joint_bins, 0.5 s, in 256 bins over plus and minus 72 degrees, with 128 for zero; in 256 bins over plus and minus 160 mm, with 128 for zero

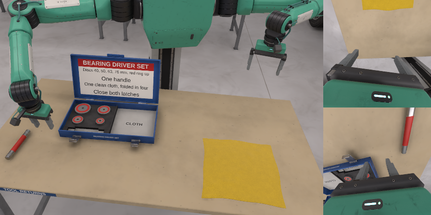R joints 79 88 -102 94 -87 77 24, 408 -615 97, -19 7 -98, -33 -94 0, 52. L joints 102 74 -96 134 96 -91 30, 404 317 284, 1 0 -100, -49 -87 0, 110. Torso joints 696. Base. Camera 1269 -311 876, -75 16 -65, 19 98 3

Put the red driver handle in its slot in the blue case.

122 131 131 104 132 110 105 126 128 128 128 128 128 128 128 255 128 128 128 128
